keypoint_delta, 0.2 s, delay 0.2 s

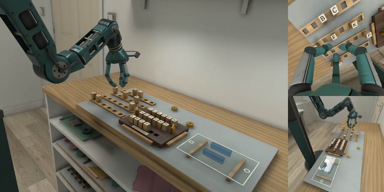R -91 300 873, 12 99 -11, -24 -8 -97, 24, tips 0 -21 153, 18 10 152, -18 10 152. Base. Camera 402, 2 37 93, 100 -6 0

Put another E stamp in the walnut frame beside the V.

R473516561503501503500500495t500500500i501500500m500499500 B500500500
